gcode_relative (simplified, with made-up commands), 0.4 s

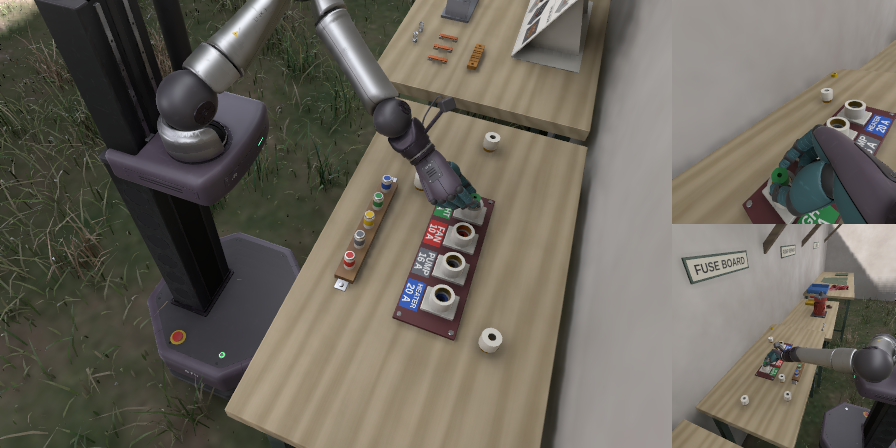R 635 119 67, 65 35 -68, 47 -88 0, 9, tips 15 31 124, 15 65 126, 7 44 69, -10 41 62, -21 40 56. Base. Camera 618 -614 848, -23 57 -79, 93 37 0

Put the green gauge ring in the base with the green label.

G91 G1 X-0.1 Y1.0 Z-4.8 A0.5 B-1.1 C0.0 S0.0
